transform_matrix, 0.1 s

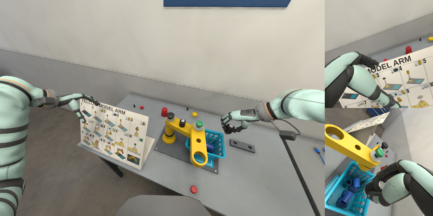R 378 -266 266, 2 0 -100, 52 85 1, 22, tips 13 24 104, 20 58 105, 5 58 105. L 419 308 309, -3 -42 -91, -100 9 0, 81, tips 13 10 103, 18 -89 104, 3 -90 105. Base. Head 2 40. Camera 113 2 632, 72 2 -70, 3 -100 0
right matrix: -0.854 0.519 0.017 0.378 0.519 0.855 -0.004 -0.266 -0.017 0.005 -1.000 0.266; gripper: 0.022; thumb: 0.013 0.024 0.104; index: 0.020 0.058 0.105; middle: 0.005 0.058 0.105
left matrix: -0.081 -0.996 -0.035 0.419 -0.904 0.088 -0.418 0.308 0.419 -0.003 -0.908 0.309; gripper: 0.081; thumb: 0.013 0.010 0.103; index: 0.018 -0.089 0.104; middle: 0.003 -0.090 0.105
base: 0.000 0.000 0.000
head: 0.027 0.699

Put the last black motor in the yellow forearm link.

right matrix: -0.915 0.403 0.016 0.366 0.403 0.915 0.007 -0.221 -0.012 0.013 -1.000 0.292; gripper: 0.007; thumb: 0.014 0.046 0.096; index: 0.018 0.046 0.102; middle: 0.005 0.046 0.101
left matrix: -0.081 -0.996 -0.034 0.419 -0.904 0.088 -0.419 0.308 0.420 -0.003 -0.907 0.309
